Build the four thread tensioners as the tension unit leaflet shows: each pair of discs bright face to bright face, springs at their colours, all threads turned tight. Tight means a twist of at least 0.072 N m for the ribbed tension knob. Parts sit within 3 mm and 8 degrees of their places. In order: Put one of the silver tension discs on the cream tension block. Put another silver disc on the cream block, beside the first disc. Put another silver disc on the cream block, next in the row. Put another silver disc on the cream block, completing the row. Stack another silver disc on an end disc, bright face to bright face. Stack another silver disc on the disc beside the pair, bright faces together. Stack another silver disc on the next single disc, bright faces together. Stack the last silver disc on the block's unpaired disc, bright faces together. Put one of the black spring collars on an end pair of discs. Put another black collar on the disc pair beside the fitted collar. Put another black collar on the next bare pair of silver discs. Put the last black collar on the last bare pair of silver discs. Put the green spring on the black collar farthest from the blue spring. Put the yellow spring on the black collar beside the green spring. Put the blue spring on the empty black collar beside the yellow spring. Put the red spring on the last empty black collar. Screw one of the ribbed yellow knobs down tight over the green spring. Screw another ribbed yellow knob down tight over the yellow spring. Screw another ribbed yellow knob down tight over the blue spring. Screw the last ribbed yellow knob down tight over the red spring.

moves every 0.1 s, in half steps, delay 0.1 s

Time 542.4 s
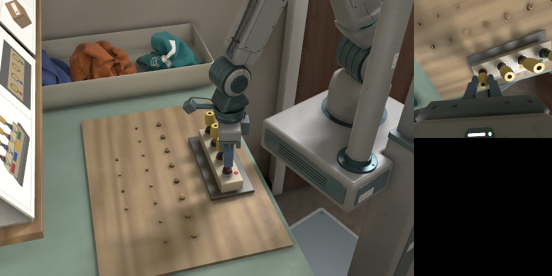C539 R517689467500600499519501598024e560558490

R498502501503616501500
R498502501503616501500
R498502501503618501500e515504464
R498502501503616501500
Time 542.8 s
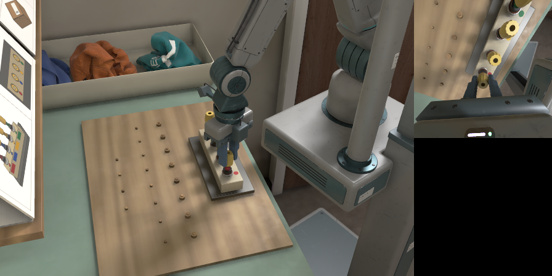C539 R517689467500600499578501562024e562558486

R498502501502614499500
R499502503502602499500
R499502503502586499500
R499502503501558502500
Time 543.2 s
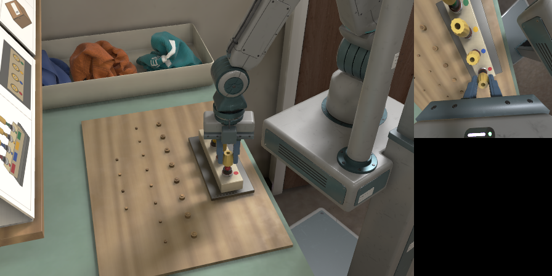C539 R517689467500600499599500486024e565559479

R499502503501532502500
hold
hold
R498502501500502500500
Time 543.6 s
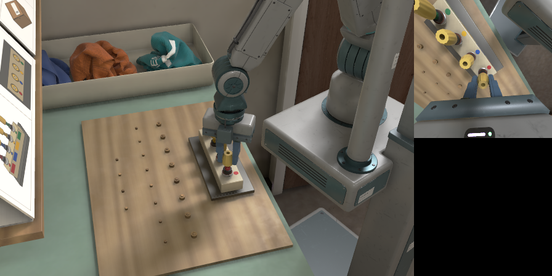C539 R517689467499600499596500472024e566559478

hold
hold
R498502501500500500510
hold
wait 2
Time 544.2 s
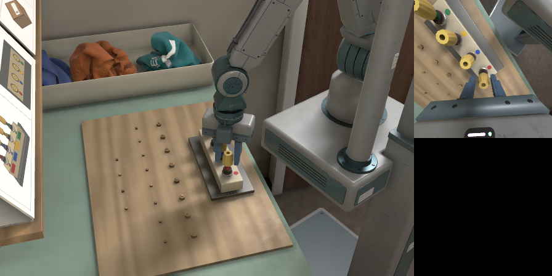C539 R516690467499600499596500471034e565559477

hold
hold
R503484501
R502464499
R500434500
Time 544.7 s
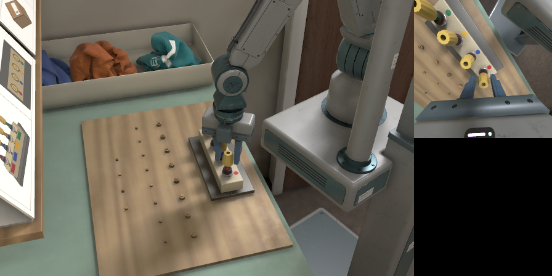C539 R516687467500600499596500472034e568557479

R498414501
R500408500
R500420500
R500444500502500499500
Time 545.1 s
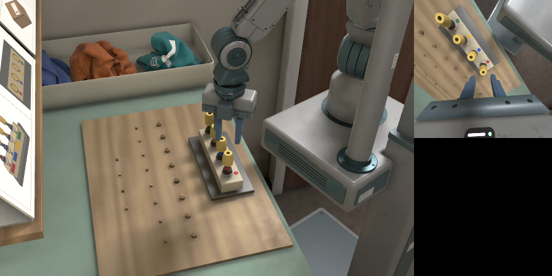C539 R517669467499600499596500472034e578552488

R500466500
R500482500
hold
hold
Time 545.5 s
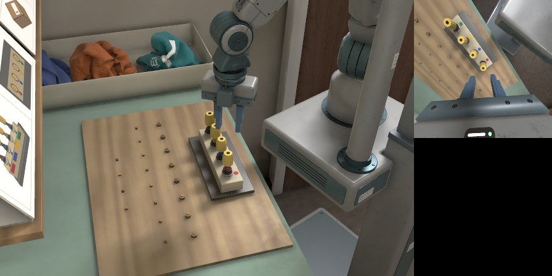C539 R516665467500600500596500472034e581551490

hold
hold
hold
hold
